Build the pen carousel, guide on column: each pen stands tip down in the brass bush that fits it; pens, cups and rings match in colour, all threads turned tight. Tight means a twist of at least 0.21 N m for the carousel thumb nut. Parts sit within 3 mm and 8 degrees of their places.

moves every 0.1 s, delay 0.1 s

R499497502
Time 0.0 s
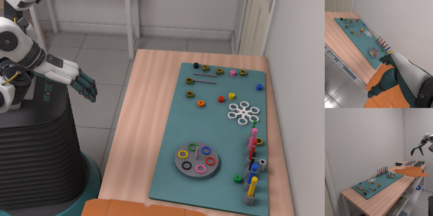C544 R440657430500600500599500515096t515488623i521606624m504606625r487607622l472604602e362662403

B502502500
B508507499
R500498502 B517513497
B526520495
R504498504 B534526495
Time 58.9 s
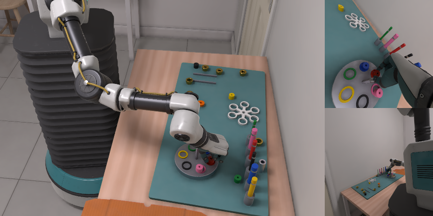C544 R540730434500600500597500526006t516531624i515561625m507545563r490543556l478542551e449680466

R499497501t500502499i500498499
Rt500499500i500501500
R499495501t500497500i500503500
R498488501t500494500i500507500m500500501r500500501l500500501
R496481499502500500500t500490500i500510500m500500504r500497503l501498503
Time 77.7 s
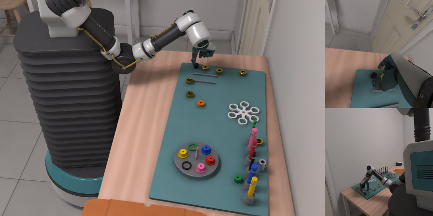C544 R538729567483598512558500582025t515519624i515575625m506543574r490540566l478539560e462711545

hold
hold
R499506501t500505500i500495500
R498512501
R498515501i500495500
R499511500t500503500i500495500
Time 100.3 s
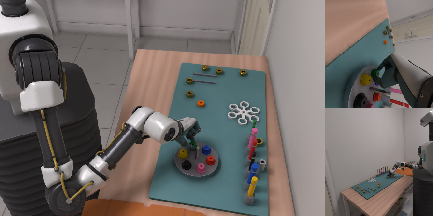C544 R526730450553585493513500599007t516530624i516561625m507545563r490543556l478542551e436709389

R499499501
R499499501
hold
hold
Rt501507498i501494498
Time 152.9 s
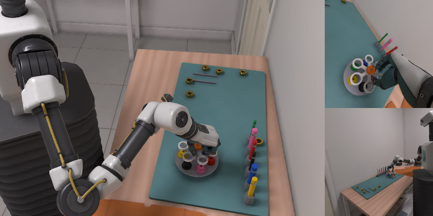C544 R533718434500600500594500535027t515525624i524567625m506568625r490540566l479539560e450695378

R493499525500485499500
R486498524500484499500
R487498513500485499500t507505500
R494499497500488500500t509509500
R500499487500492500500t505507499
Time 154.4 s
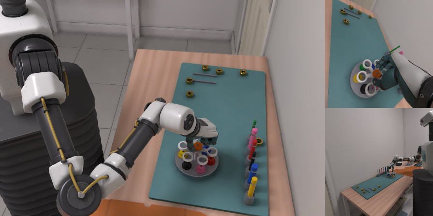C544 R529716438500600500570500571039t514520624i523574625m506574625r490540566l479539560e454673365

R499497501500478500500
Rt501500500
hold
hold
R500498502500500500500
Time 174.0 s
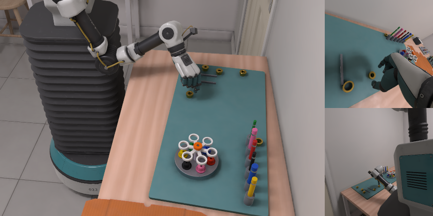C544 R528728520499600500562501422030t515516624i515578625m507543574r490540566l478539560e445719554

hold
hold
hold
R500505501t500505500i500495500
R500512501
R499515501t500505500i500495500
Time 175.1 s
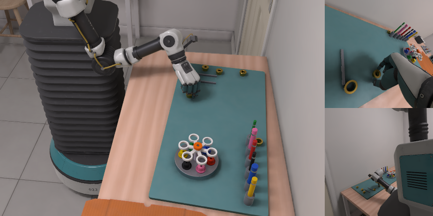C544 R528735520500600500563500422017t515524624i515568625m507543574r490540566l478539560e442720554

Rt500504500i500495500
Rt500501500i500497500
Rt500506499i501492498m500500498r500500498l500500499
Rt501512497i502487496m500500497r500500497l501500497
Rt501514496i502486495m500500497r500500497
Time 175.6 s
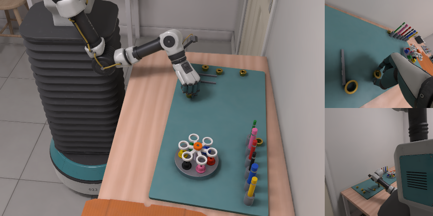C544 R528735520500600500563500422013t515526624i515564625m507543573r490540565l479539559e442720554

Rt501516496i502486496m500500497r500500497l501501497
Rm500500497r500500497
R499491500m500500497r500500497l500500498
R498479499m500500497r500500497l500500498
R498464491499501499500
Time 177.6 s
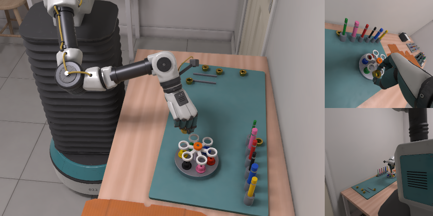C544 R519713446500600500553500415013t515527624i515565625m507545563r490542556l478542551e428683482

R498507487
hold
R499500500
hold
hold
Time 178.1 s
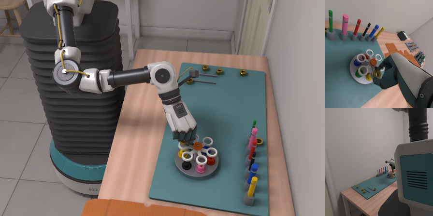C544 R519716442500600500552500415013t515527624i515565625m507545563r490542556l478542551e427683482

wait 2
R500498500
R500499500
R499501499
R499501499
R498501499
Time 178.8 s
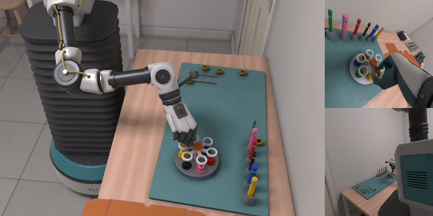C544 R519717442500600499552500415013t515527624i515565625m507545563r490542556l478542551e428684483

R499501500
R499502501
R499502502
R499503502
hold
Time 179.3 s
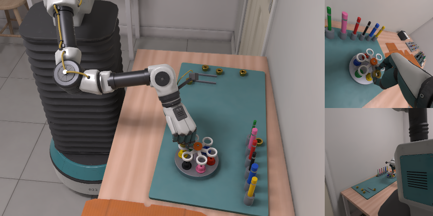C544 R519718442500600499552500415013t515527624i515565625m507545563r490542556l478542551e427684483

hold
hold
Rt501511497i502489497r500501500
R500497501t500504499i500496499r500501500
Rt500499500i500501500r500499500
R500494501t500497500i500503500r500499500
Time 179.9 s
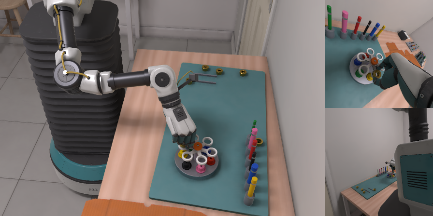C544 R519718442500600499552500415014t515526624i515565626m507545563r490543556l478542551e428685483

R501487504t500495500i500505500
R504479509t500488500i500513500m500499505r500499504l500498503
R512478524500497499500t500491500i500511500m500499506l500499503
R521481539500495500500t500495500i500506500m499500506r500499507l501498505
R528485550500494500500m499500506l501499503
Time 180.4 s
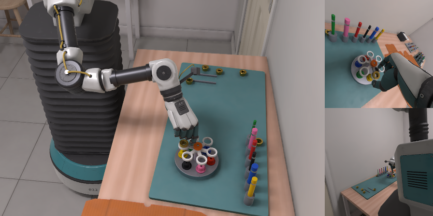C544 R523711449500600499555499416031t515515624i515579626m507544569r490541561l478540554e433688486

R530489553500494500500m500499505r500500504
R530492553500494500500r500500502l500500502
R529494552500494500500r500500502
R529495552500494500500m500500501l500500502
R529496553500494500500r500500501
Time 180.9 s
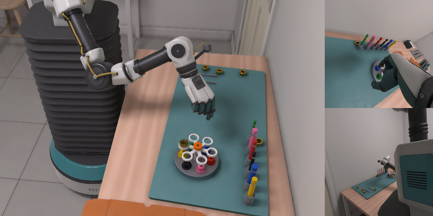C544 R537708471500600500562500422031t515515624i515579626m507543574r490540565l478540558e454700509

R529497552500494500500l501500501
R529498553500494500500
R529498552500494500500
R529498553500493500500l500499501
R529499553500493500500
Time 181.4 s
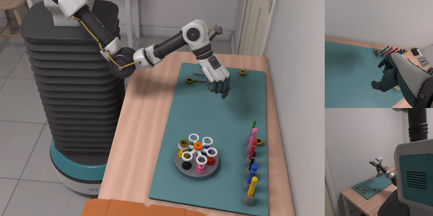C544 R553708499500600500571500429031t515515624i515579626m507543574r490540566l479539559e470701533

R529500553500494500500
R529501552500494499500
R529501552500494499500
R529503552500494499500
R529505552500494500500
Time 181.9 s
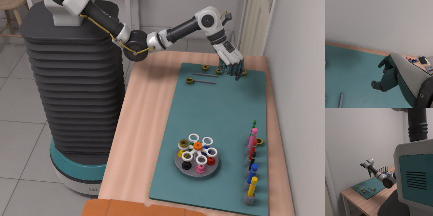C544 R567709521500600500577500436031t515515624i515579626m507543574r490540566l479539560e478696553

R529509552500494500500
R528512551500494500500
R527517549500494499500
R525521546500494499500
R520527537500495499500
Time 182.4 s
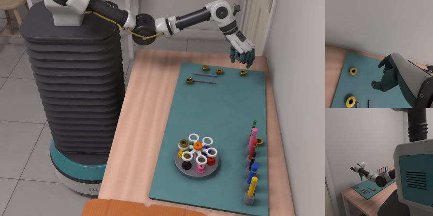C544 R582717547500600500584500445031t515515624i515579626m507543574r490540566l479539560e484687566

R514529526
R507527514
R502520506
R500510502
R499503501500499500500
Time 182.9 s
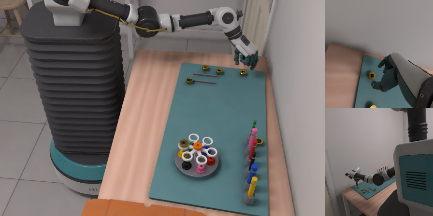C544 R587728554500600500585500447031t515515624i515579626m507543574r490540566l479539560e485684568

hold
hold
hold
R498506501t500505500i500494500
R498513502
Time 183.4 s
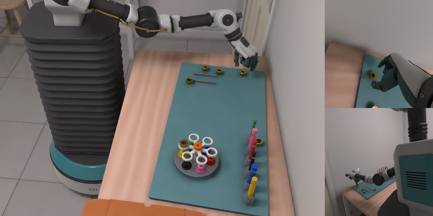C544 R587729554500600500585500448029t515516624i515577626m507543574r490540566l479539560e485684568

R498516502t500505500i500494500
R499512501t500504500i500494500
R498507501t500504500i500493500
R498503501t500504500i500493500
Rt500505500i500493500
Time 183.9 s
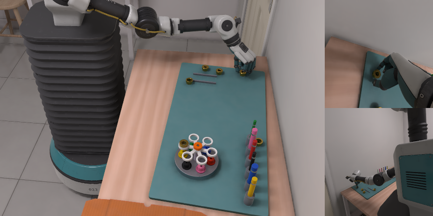C544 R586735554500600500585500448017t515523624i515567626m507543574r490540566l479539560e485685568

Rt500505500i500498500
Rt500501500i500497499
Rt500506499i501491498m500500499r500500499l500501499
Rt501511497i502486496m500500497r500500497l501500498
Rt501515496i502484495l501501497
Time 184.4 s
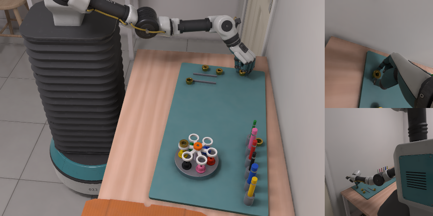C544 R586735554500600500585500448013t515525625i515563626m507543573r490540565l479539558e485685568

Rm500500497r500500497
Rt501516496i502484495m500500497r500500497l501500497
Rm500500497r500500497l500500498
R499491499m500500497r500500497l500500498
R498479498m500500497r500501497l500500498
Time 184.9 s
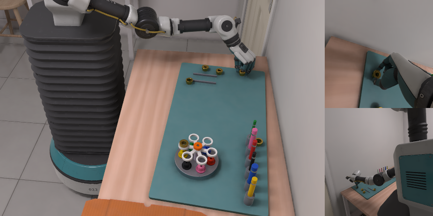C544 R586735554500600500585500448013t515525624i515563626m507544568r490540560l479540554e485685568

R495466489500501499500
R489459477500503499500m500500497r500501498l500501498
R484461462500504500500
R481467452500504501500
R479475446500504501500m500501498r499501499l500501499
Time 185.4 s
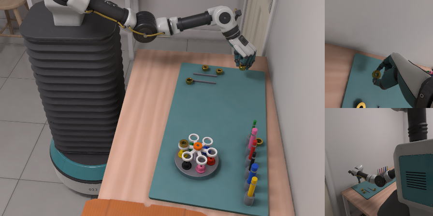C544 R580717538500600500583500444013t515525624i515563626m507544564r490541557l478541552e483689563

R478482444500505500500
R478486444500505500500
R478489444500505500500r500501499
R478491442499505500500
R477494442499505500500
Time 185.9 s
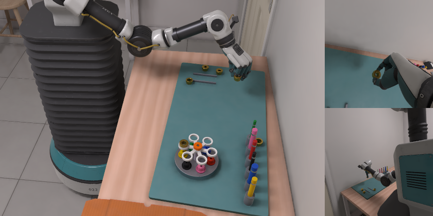C544 R571713513501600500578500438013t515525624i515563626m507545563r490543556l478542551e479695546

R477496442500505501500
R477497442500505500500
R478497442500505500500
R478497443500505500500
R478497443500505500500
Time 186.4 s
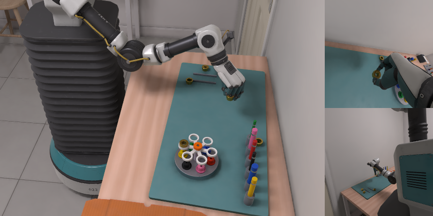C544 R559712483500600500572500431013t515525624i515563626m507545563r490543556l478542551e472696525

R477498442499506500500
R477499442499506500500
R477499443499505500500
R477499442500505500500
R477500443500505500500
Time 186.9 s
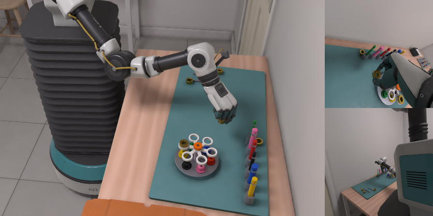C544 R549713457500600500567500426013t515525624i515563626m507545563r490543556l478542551e463691507

R478501445500505500500
R481501452499504500500
R485502462499503499500
R490505476499502499500
R494506488
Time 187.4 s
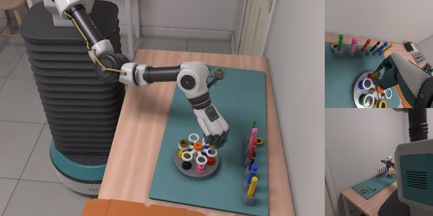C544 R540715435500600500562500421013t515525624i515563626m507545563r490543556l478542551e459685497

R497503496500501500500
hold
hold
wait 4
R498497502
hold
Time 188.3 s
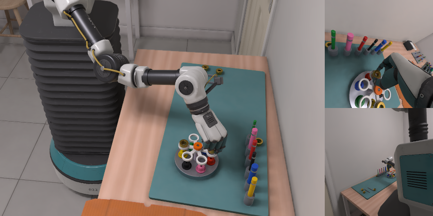C544 R540716434500600500561500421013t515525624i515563626m507545563r490543556l478542551e458685497

hold
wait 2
R500498501
R501498500
R501499500
R499500500
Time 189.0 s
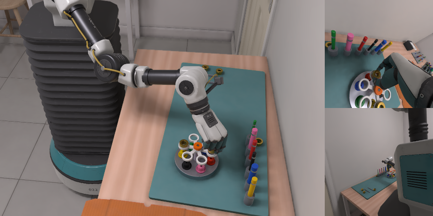C544 R541717434500600500561500421013t515525624i515563626m507545563r490543556l478542551e459685497

R498501500
R498501500
R499502501
R499503502
R499502502
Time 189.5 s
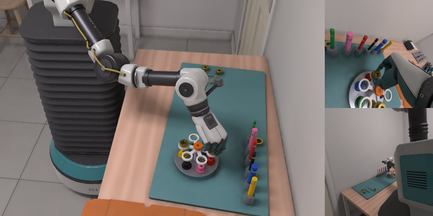C544 R541718434500600500561500421013t515525624i515563626m507545563r490543556l478542551e459685498

Rt502516496i502485496
hold
hold
hold
Rt502514496i503486495
R499497501t501506499i501494499
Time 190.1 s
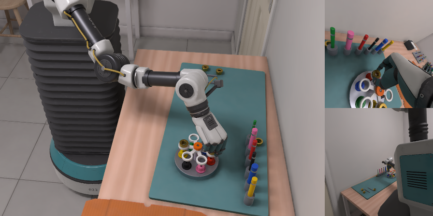C544 R540719434500600500561500421013t516526624i515563626m507545563r490543556l478542551e459685498

R499496501t500499500i500501500
R499494502t500498500i499503500
R499489508500498500500t499496500i499504500
R499484516500495500500t500488500i500515499m500500502r500498502l500499502
R499486534500489500500t499490500i500513499m500499507r500498506l500499503
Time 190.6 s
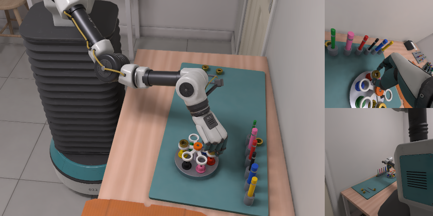C544 R541716436500600500563500423023t515519625i515571626m507545563r490542556l478541552e458686497

R500490550500485500500t500495500m499499509r500500505l501497504
R501494560500482500500i500502500m499499507r500500503l501499505
R502495564500480500500t500501500m500500504r500500502
R501497564500480500500t500501500i500499500m500500502r500500502l500501503
R501497564501480500500r500500502l500500502
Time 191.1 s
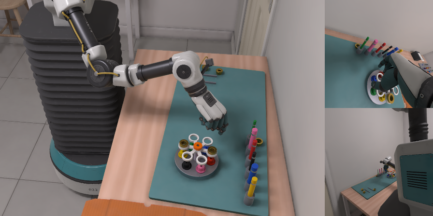C544 R542713460501600499581499441032t515515625i515579626m506543573r490541562l478539557e450695499

R502497563501480500500m500500501r500500502
R502497563501480501500r500500502
R502498564500480501500l501500501
R502498565500480500500r500499501
R501499563500481500500r500499501
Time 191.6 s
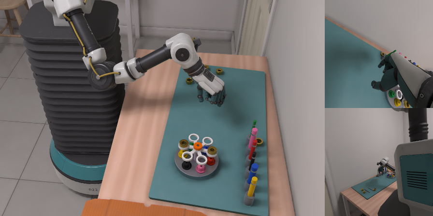C544 R544713493500600499596500474031t515515625i515578625m506543574r490541565l479539560e451703511

R501499562501481500500
R501499563501480500500
R502500563500480500500
R502501562500481500500
R502503562500481500500
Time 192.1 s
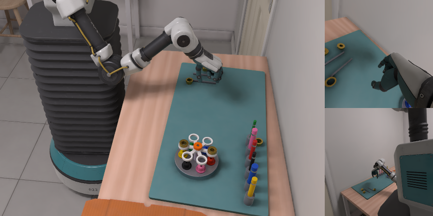C544 R545713520500600499600500503031t515515625i515578625m506543574r490540566l479539560e457710532

R501505562500481500500
R501507562500481500500
R501510561500481500500
R502514559500482500500
R501519550500484500500
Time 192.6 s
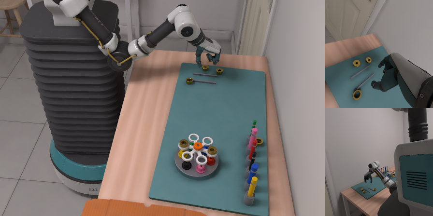C544 R546717549501600499594500534031t515515625i515578625m506543574r490540566l479539560e460711557

R501523539500488500500
R500523524501492500500
R499519512
R499511504500499500500
hold
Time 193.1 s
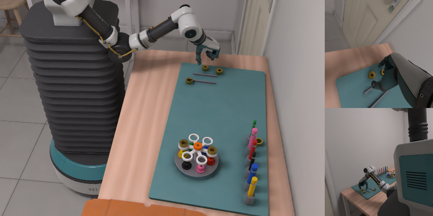C544 R547728563500600500588500548031t515515625i515578625m506543574r490540566l479539560e457712565

hold
hold
R499505500t500505500i500495500
R499512500
R499516500t500505500i500495500
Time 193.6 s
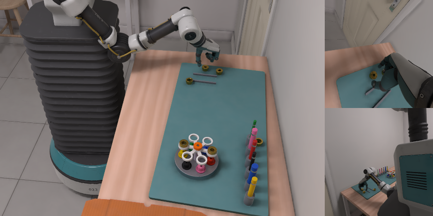C544 R547732563500600500588500548025t515519625i515574625m506543574r490540566l479539560e456713565

R500512501t500504500i500495500
R499508501t500504500i500495500
R499503501t500504500i500494500
Rt500505500i500494500
Rt500505500i500494500
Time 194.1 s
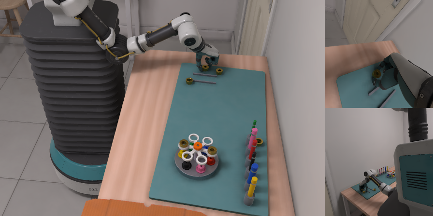C544 R547735563500600500588500548015t515525625i515567626m506543574r490540566l479539560e455713564

Rt500505500i501494500
Rt500503499i501496499
Rt500508498i501491497m500500498r500500498l500500498
Rt501514496i502486495m500500497r500500497
Rt501515496i502486496m500500497r500500497l501500497
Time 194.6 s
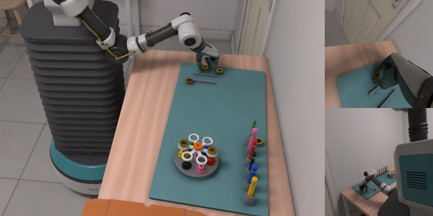C544 R547735563500600500588500548013t515526625i515564625m506544572r490540564l479539558e455713564

Rt501516496i502486496m500500497r500500497
Rm500500497r500500497l501500497
R499492500m500500497r500500497
R499480498t502515496m500500497r500500497l500500498
R497466490500501500500m500500497r500501497l500500498
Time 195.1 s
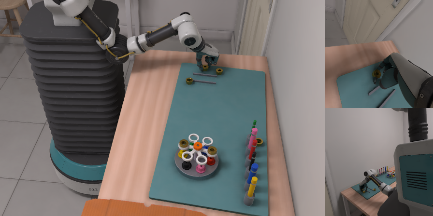C544 R547732562500600500588500548012t515527624i515565625m507544568r490540560l479539555e456713564

R495458477500502500500
R493459462500503500500m500500497r500501498l500501498
R491465451500504500500
R490475445500504500500
R489481442500504500500m500501499r499501499l500501499
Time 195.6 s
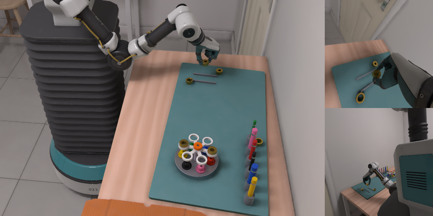C544 R544716544500600500590500543012t515527624i515565625m507544564r490541557l479540552e459711545

R489487441500504500500
R489490441500505500500
R488493441500505500500r500502499l500501499
R489494441500505500500
R489496440500505500500
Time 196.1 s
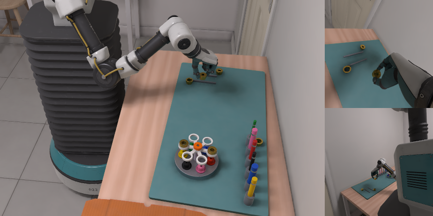C544 R538712515500600500593500536013t515527624i515565625m507545563r490543556l478542551e449704510

R489497439500505500500
R489498439500505500500
R489498439500505500500
R489499440500504500500
R489499440500504499500
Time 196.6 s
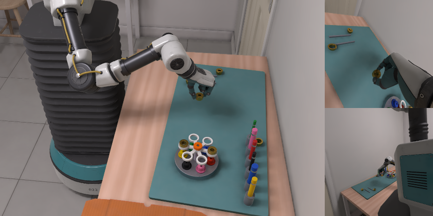C544 R533712483500600500596500528012t515527624i515565625m507545563r490543556l478542551e435687486

R488500439500505499500
R488500439499505500500
R489501443499505500500
R491502450499504500500
R493504461500503500500
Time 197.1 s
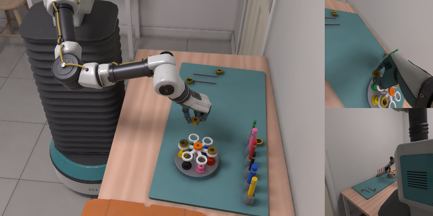C544 R528714457500600500598500521012t515527624i515565625m507545563r490543556l478542551e430674478

R495506475500502500500
R497506488
R498502496
hold
hold
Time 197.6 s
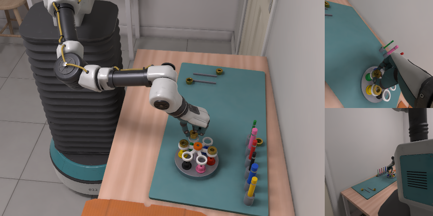C544 R527716450500600500598500520012t515527624i515565625m507545563r490543556l478542551e432674479

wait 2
R499499501
R499500501
R500500500
R500500500
R500501500
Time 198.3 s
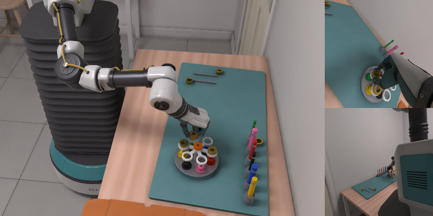C544 R527717449500600500598500520012t515527624i515565625m507545563r490543556l478542551e433675479

R500502501
R499503501
R498503501
R498501501
hold
